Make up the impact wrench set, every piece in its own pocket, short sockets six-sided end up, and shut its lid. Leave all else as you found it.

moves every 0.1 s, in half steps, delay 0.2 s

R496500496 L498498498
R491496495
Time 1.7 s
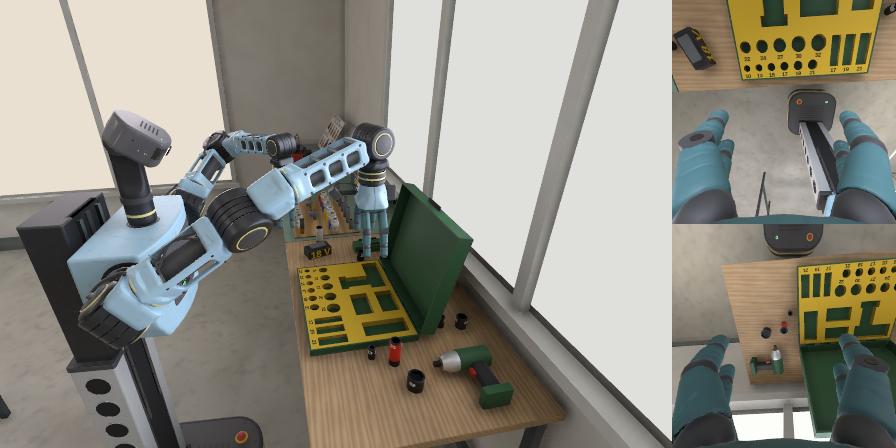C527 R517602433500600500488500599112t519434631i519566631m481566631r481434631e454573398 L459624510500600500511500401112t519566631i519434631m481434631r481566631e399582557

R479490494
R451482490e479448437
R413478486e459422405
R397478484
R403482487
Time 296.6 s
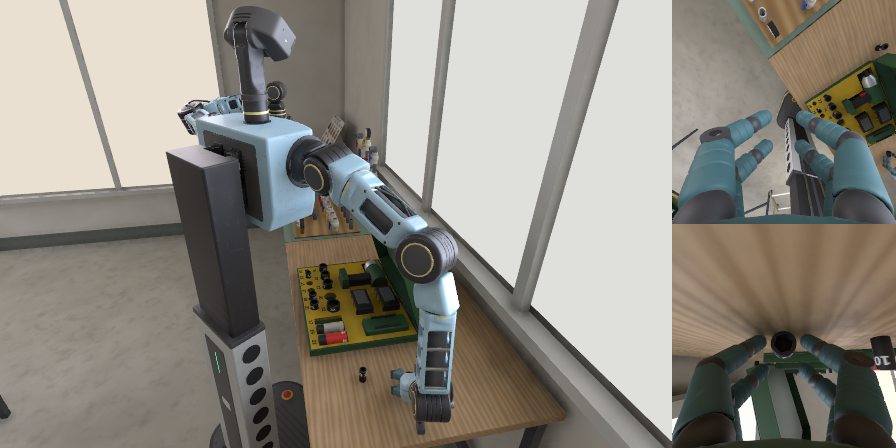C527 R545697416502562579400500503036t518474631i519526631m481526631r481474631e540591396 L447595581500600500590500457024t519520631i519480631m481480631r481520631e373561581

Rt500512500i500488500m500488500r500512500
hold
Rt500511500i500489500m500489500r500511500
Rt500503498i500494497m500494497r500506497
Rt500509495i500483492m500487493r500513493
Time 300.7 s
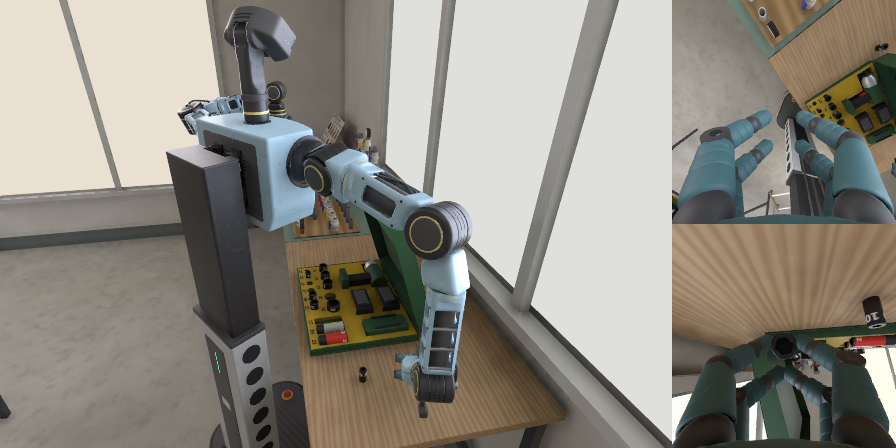C527 R545681416502562578400499503019t518483630i519518631m481506627r481495627e542573391 L447595581500600500590500457024t519520631i519480631m481480631r481520631e373561581

R494480499491534557500
R494496499486544571500
R492506499483550577500
R492512501481554580500
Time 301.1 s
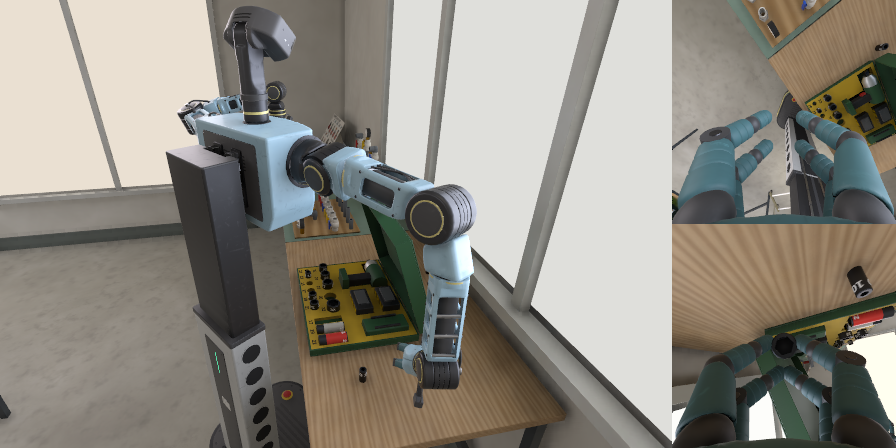C527 R544677416497566575405475518019t518483630i519518631m481506627r481495627e542566390 L447595581500600500590500457024t519520631i519480631m481480631r481520631e373561581

R492516499479556580500
R492516499477558580500
R492518499475560580500
R492516499473560577500
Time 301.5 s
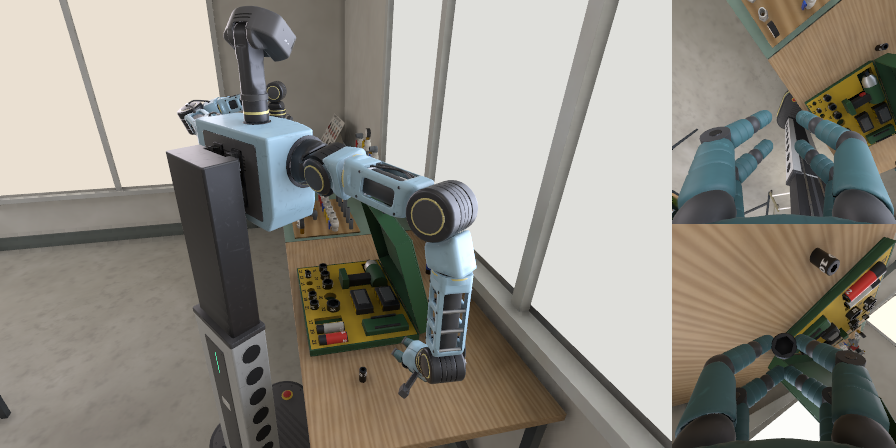C527 R543679415490571570432443547019t518483630i519518631m481506627r481495627e542566390 L447595581500600500590500457024t519520631i519480631m481480631r481520631e373561581

R492516499471562577500
R492516499469562575500
R492518501467562575500
R492518501464562572500
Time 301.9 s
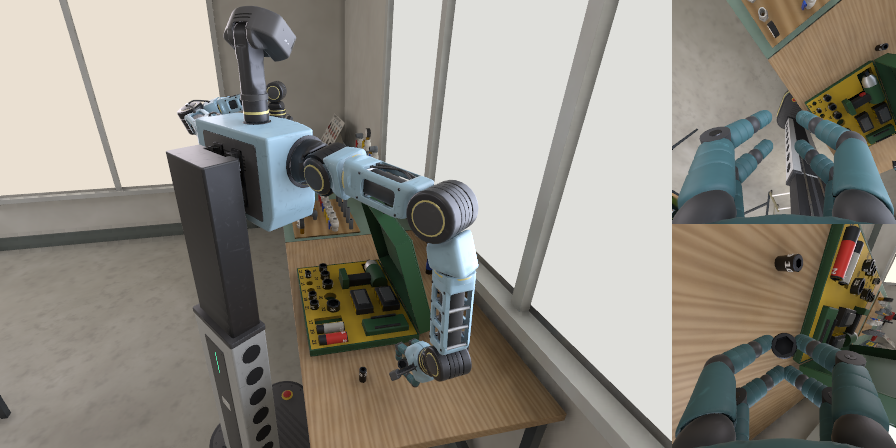C527 R542682415481574564477433571019t518483630i519518631m481506627r481495627e542566390 L447595581500600500590500457024t519520631i519480631m481480631r481520631e373561581

R494518501462564572500
R494516499460564570500
R492516499458566568500
R492518501456566565500
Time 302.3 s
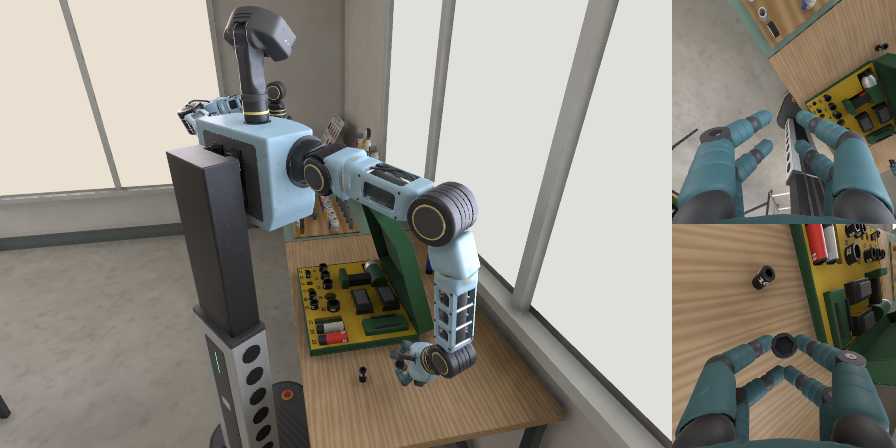C527 R541685415472577557526449582019t518483630i519518631m481506627r481495627e543568391 L447595581500600500590500457024t519520631i519480631m481480631r481520631e373561581

R492520501457564563500
R494522501459558556500
R494526499465548546500
R494536499474534531500
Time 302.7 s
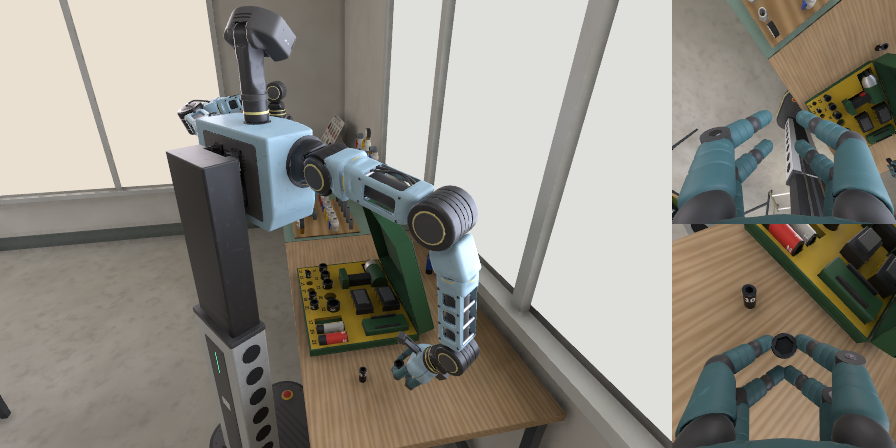C527 R540688415464578551565482574019t518483630i519518631m481506627r481495627e543571392 L447595581500600500590500457024t519520631i519480631m481480631r481520631e373561581

R496544500
R498536500
R498522500
hold
